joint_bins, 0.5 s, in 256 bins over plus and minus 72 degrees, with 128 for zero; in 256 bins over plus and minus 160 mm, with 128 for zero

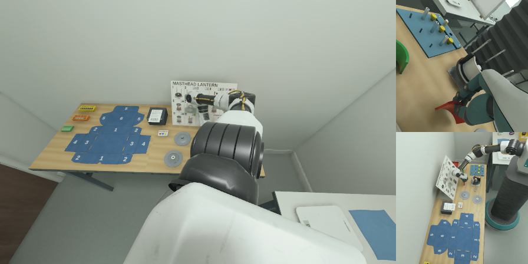R joints -15 64 70 94 -101 -155, 149 -561 863, 4 12 -99, -66 75 7, 0, tips 15 38 124, 24 51 126, 6 53 125, -10 41 57, -22 41 52. Torso joints 460. Base. Head -69 54. Camera 16 -75 1553, 22 -54 -81, -93 -37 0

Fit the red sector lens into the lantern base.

116 136 154 156 161 178 0 128 128 128 128 128 128 128 128 128 128 129 127 128 129 127 128 128 128 128 128 128
